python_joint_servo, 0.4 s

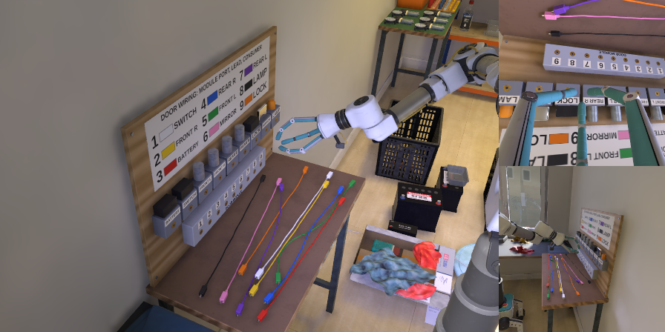R joints 34 76 -71 118 -9 -38 30, 616 -339 234, 85 7 -53, 20 88 43, 22, tips 0 -17 200, 15 9 200, -15 9 200. Torso joints 485. Base. Camera 268 869 1025, 29 -76 -58, -93 -36 0
arm.servo_j([0.593, 1.323, -1.243, 2.066, -0.162, -0.666, 0.521])
arm.gripper.move(0.022)
arm.move_thumb(0.000, -0.017, 0.200)
arm.move_index(0.015, 0.009, 0.200)
arm.move_middle(-0.015, 0.009, 0.200)
torso.move(0.485)
base.move(0.000, 0.000, 0.000)

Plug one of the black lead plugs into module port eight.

arm.servo_j([0.812, 1.137, -1.485, 2.042, 0.138, -1.204, -0.097])
arm.gripper.move(0.023)
